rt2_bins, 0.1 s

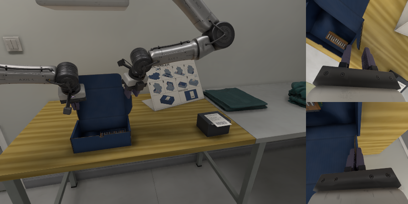R 42 -104 173, -47 -8 -88, 16 -99 0, 3. L 57 140 214, -41 -22 -89, -44 90 -2, 30. Base. Camera 775 89 480, -90 19 -40, 21 98 -1

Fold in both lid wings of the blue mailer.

0 128 124 129 129 128 103 173 127 137 127 116 116 124 189 128 128 128
